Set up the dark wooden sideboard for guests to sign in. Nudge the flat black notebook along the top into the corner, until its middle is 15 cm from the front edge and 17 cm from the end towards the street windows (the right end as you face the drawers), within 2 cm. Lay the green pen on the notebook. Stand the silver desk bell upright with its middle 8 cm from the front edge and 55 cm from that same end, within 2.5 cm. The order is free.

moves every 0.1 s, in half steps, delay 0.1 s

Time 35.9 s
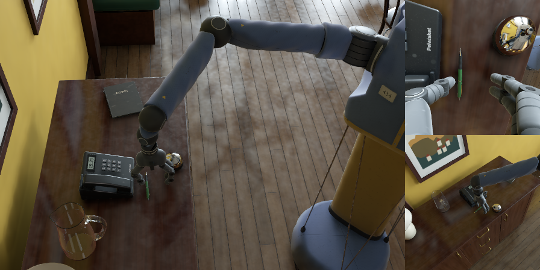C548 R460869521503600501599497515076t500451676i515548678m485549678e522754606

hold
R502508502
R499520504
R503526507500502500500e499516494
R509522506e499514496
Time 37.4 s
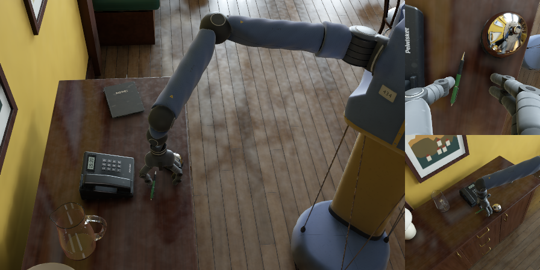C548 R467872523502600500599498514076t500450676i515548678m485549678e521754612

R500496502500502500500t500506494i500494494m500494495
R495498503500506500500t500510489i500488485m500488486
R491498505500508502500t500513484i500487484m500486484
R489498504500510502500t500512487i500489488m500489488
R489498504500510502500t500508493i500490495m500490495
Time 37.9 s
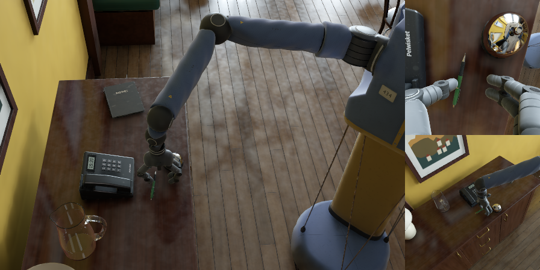C548 R465873524502600500600498510050t500463663i515534663m485535663e521755612

R489498504500510502500i500491498m500491498
R489496504500510502500t500502500i500495500m500494500
R487496504500510502500t500502500i500496500m500496500
R487498504500510502500t500505500
R489498504500510500500t500504499i500499499m500499499
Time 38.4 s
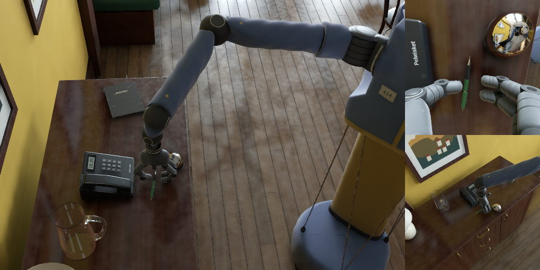C548 R461873525501600500600499500032t500470659i515525660m485525660e521756612

R491498505500508500500t500507497i500497498m500496498
R493498505500506502500t500500499i500499500m500499500
R497496504500504502500t500503499i500496499m500496499
R502496500t500500502i500501501m500501501
hold
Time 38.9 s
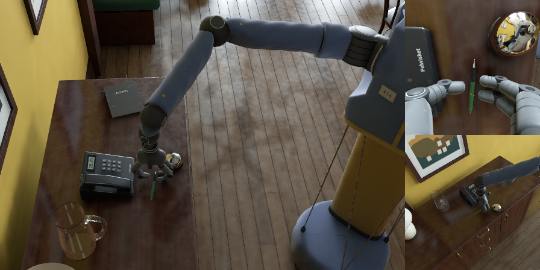C548 R459873526500600500600500494024t500475657i515521659m485521659e521757611

hold
R504510503
R504524503
R502530502502500500500
R502526500
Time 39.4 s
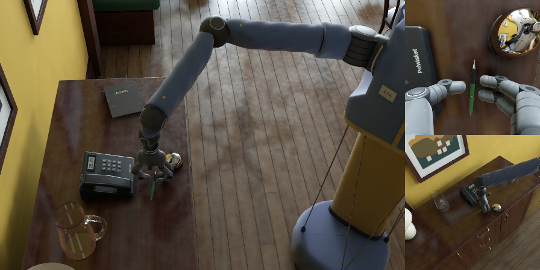C548 R459877526500600500600500494026t500475659i515523660m485523660e521759610

R504514501
hold
Rm500501501
R504502503
Rt500504501i500497501m500497501
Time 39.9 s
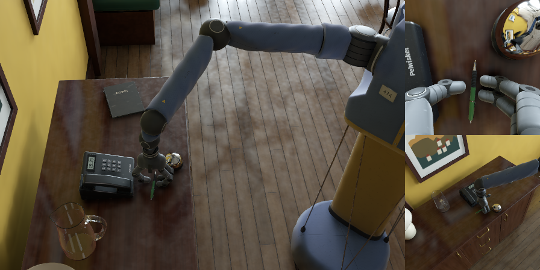C548 R459880526500600500600500494025t500475658i515523660m485522659e521760610

Rt500505501i500496501m500496501
R504504503i500495500
Rt500503500i500495500m500495500
Rt500503500i500495500m500495500
Ri500495500
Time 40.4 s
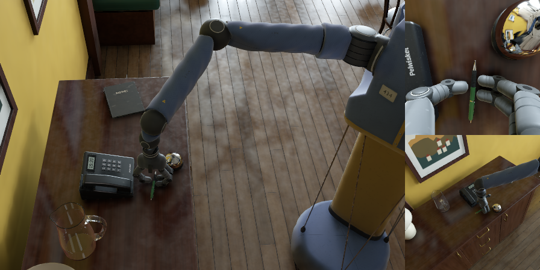C548 R459880526500600500600500494015t500480658i515518660m485518660e521760610

Rt500503501i500496501m500496501
Rt500503501i500496501m500496501
Rt500503501i500496501m500496501
Rt500504500i500495500m500495500
Rt500499500i500500501m500500501
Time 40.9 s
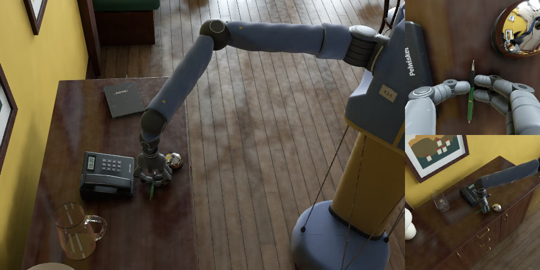C548 R459880526500600500600500494005t500484659i515512660m485512660e521760610

Rt500501499i500499499m500499499
Rt500502499i500499499m500499499
R502496502t500502499
R504486503i500498500m500498500
R504474503t500502499e501490494
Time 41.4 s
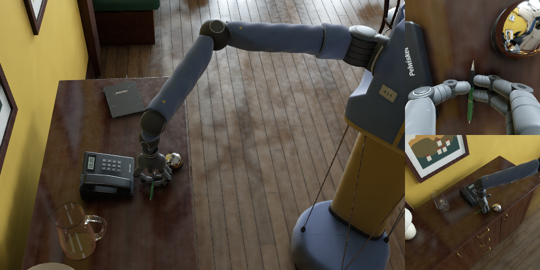C548 R458880526500600501600500494005t500484658i515512660m485512659e521760610

R504462501t500503499e503482496
R506456501t500503499i500498499m500498499
R506458501i500497499m500497499
R504472501t500504498i500496498
R502488498m500496498
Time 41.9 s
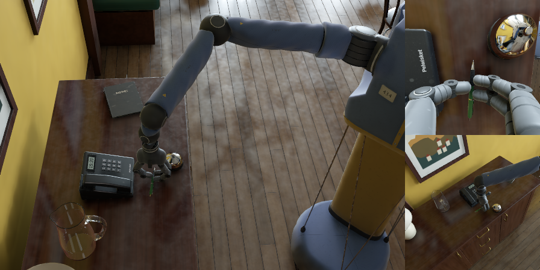C548 R459871526500600500600500494003t500485658i515511660m485511660e521755611

Rt500505498
hold
R503496505
R499496518500496500500
R492496535500494500500
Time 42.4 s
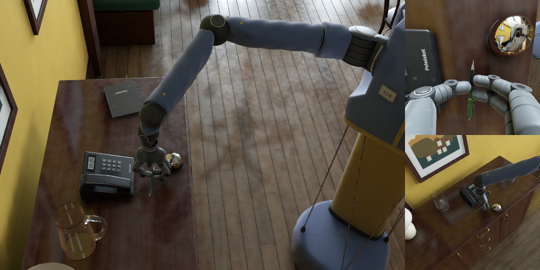C548 R458871527500600501600500495003t500486659i515511660m485511660e521755612

R480496562500490502500
R473496583500486502500
R468496598500482500500
R465494602500482500500e504500549
R463494603500482500500
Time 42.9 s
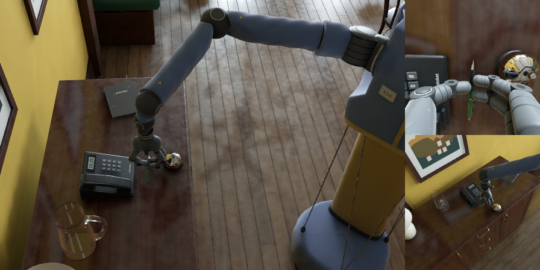C548 R451871546500600500600500507003t500486659i515511660m485511660e522755627

R465496602500482500500
R465496604500482500500
R465496602500482500500
R465496604502482500500e508504536
R465496604502482502500e505506529
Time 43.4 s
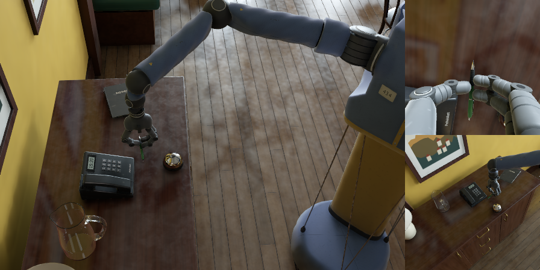C548 R441871573500600500597500524003t500486659i515511660m485511660e524756641

R465494602502482502500e504504523
R467496604500482500500
R465494602500482500500
R465496604502482500500
R465496602502482502500
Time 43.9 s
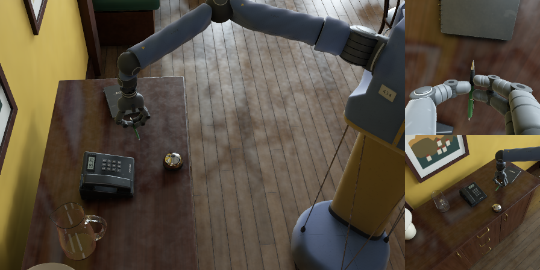C548 R431870601500600500592500540003t500486659i515511660m485511660e526757650

R465496604502482502500
R465494604500482502500
R465496604500482500500
R467496604502482500500
R466498598502482500500
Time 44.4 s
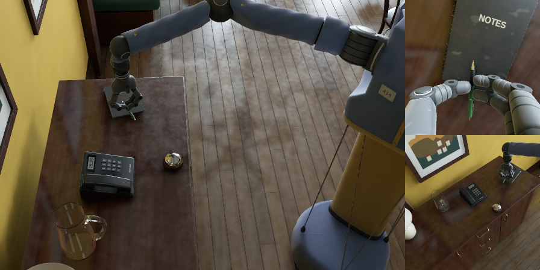C548 R420871629500600499584500555003t500486659i515511660m485511660e526759651

R472508587502484502500
R481518570502488502500
R491524541e484558447
R502524514e487556455
R508518503t500505497i500496499m500496499e491542466
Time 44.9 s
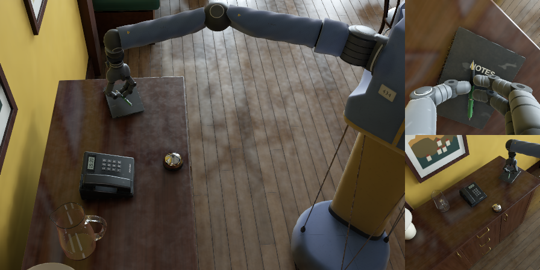C548 R413875646500600500577500563003t500486659i515511660m485511660e524767644

R510506502500500500500e491526468
Re491524468
hold
Rt500504498i500498500m500498500
Rt500501499i500499500m500499500
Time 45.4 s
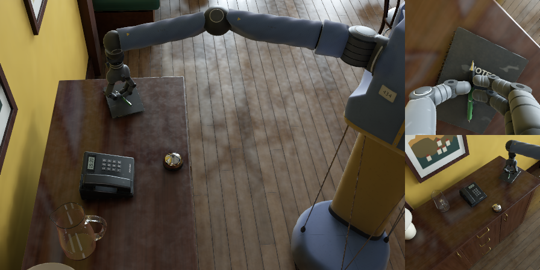C548 R413876647500600500577500564003t500485658i515510660m485510659e524768643

Rt500499500i500501500m500501500
R508502499t500498500i500502500m500502500
R508498499t500496500i500504500m500504500
R510480500t500495500i500505500m500505500
R510458500500498502500t500487501i500516501m500514501
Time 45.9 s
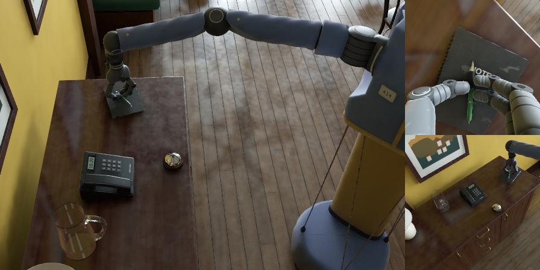C548 R413876647500600500577500564008t500482658i515512659m485513659e524768644

R504440501503492507500t500481503i500522501m500521501
R499436504508486511500t500482509i500526512m500526512
R491456505512480516500t500478518i500520516m500521516
R485480508513474520500t500485515m500512513e515504547
R481494507513470522500i500507507m500507507e516518551
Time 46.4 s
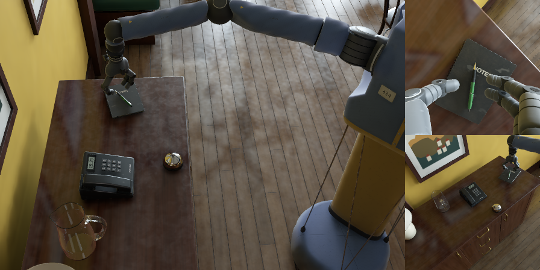C548 R411864648490599505569503573066t500455672i515543673m485543673e528760657

R480494509512472524500i500504503m500504503e518518553
R479492507512472524500i500503502m500503502e518518550
R481490507512470524500e520528552
R481490507512470524500e519530548
R482494509512472524500e519530546
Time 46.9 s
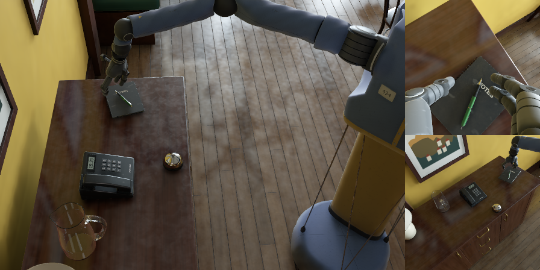C548 R403863650468594512546504589077t500450677i515549678m485549678e535765674

R481492507512470524500e521522544
R480494509512470524500e522520542
R478492509512472524500e520518538
R480494509512472524500e522520538
R480494509512470524500e522520538
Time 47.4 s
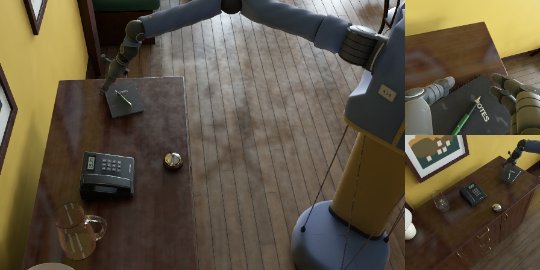C548 R396862652447584512520499598077t500450677i515549678m485549678e542770687

R480498509512470524500
R480504509513472522500
R482514509511474520500
R489526504506482515500
R499534504
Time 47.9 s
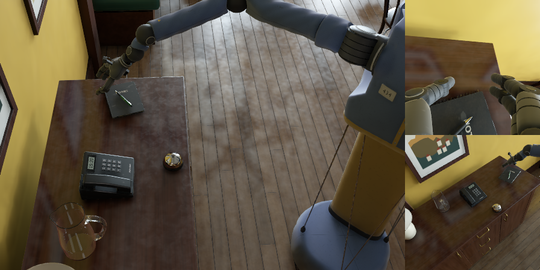C548 R389864655430572506497489599077t500450677i515549678m485549678e548775695

R504524501499496504500
hold
hold
hold
hold
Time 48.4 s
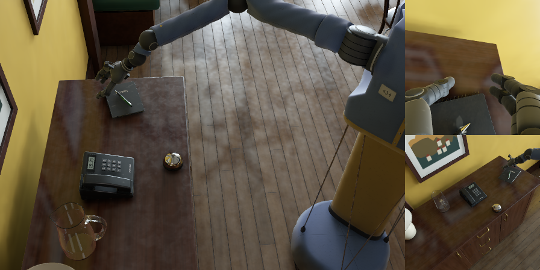C548 R389869655429570504494489599077t500450677i515549678m485549678e548776696

hold
hold
R503494496
hold
hold
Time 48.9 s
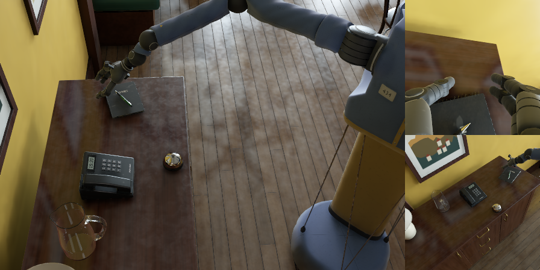C548 R389869655429570504494489599077t500450677i515549678m485549678e548775695

hold
R506508503500502500500
R508520503
R514524500
R521520497
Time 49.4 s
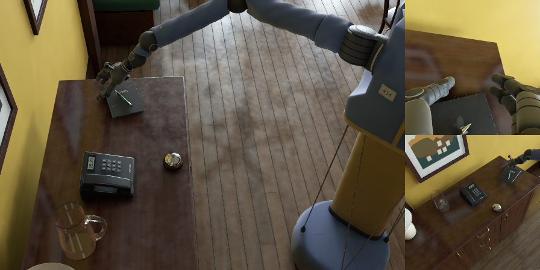C548 R389872655429570504495489599077t500450677i515549678m485549678e547776695

R531510495
R541500496
R557498499
R569498501
R575498500
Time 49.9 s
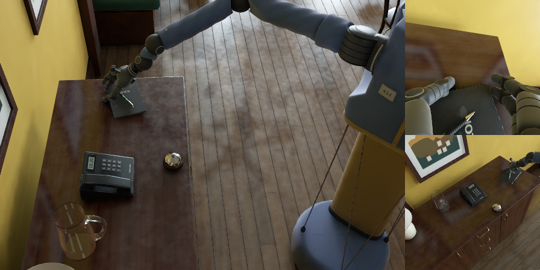C548 R399874654428570505496489599077t500450677i515549678m485550678e555778704

R575498500
R575498500m500498500
R575498502
R573498502
R569498501t500501500
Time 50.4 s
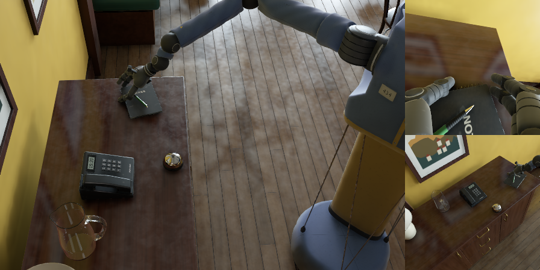C548 R418874654428570505496489599077t500450677i515549678m485549678e567782715

R553498500
R536498500
R520496499m500498500
hold
hold
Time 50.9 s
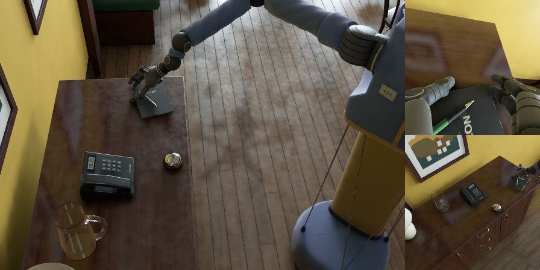C548 R427874654429570505496489599077t500450677i515549678m485549678e571783720

hold
hold
Rm500498499
hold
hold
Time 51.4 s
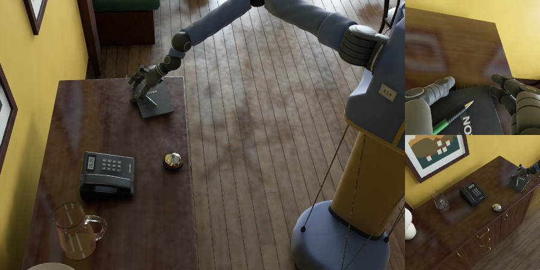C548 R427874654429570504495489599076t500450677i515549678m485548678e572783720

hold
Rm500499500
hold
hold
R500482502t500495500i500505500m500506501
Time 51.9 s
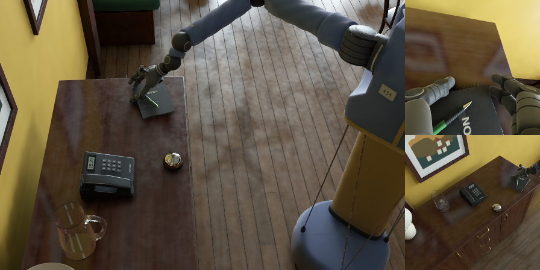C548 R427874654429570504495489599076t500450677i515549678m485547677e572783720

R497466504t500485499i500513500m500515500
R497442504t500486500i500513500m500515500
R502422502
R524412500i500504500m500504500e515508508
R547414495502502500500e523512518
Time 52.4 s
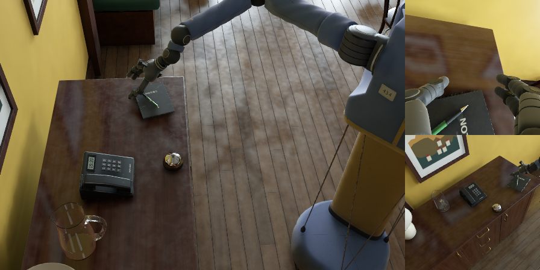C548 R427861655429570504495489599104t500436677i515562678m485562678e574783722

R560422491e525510518
R561434487e520506513
R548452490e515504510
R533470493e509502508
R519484497e504500503
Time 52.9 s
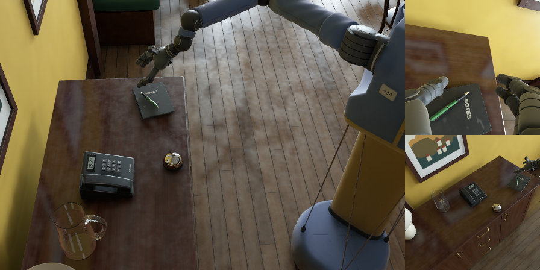C548 R440845653429570505496488599105t500435677i515563678m485563678e580785726

Re502504502
hold
hold
hold
hold
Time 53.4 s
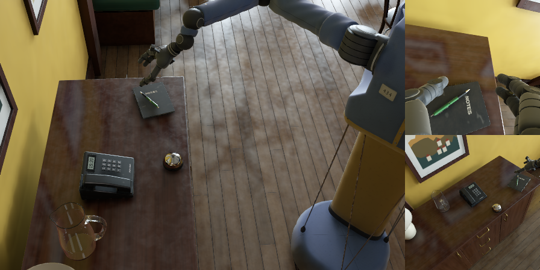C548 R441844653429570505496488599105t500435677i515563678m485563678e581786726

hold
hold
hold
hold
hold
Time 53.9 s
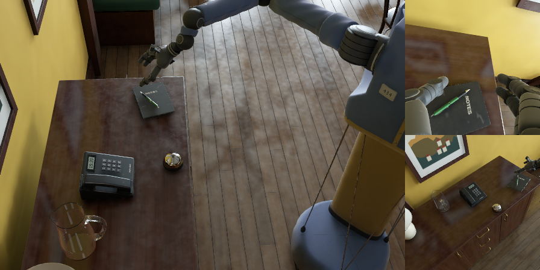C548 R441844653429570505496488599105t500435677i515563678m485563678e580786726

hold
hold
hold
hold
hold
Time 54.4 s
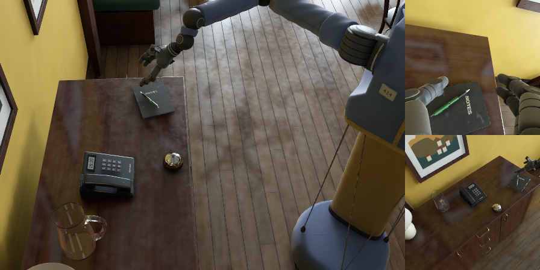C548 R441844653429570505496488599105t500435677i515563678m485563678e580786726

hold
hold
hold
hold
hold
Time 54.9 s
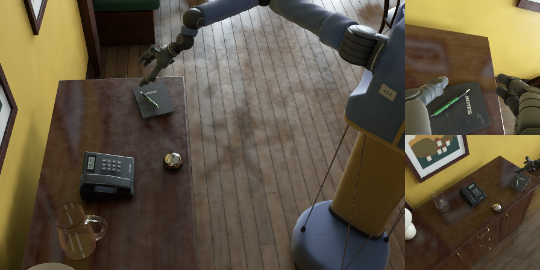C548 R441844653429570505496488599105t500435677i515563678m485563678e580786726

done
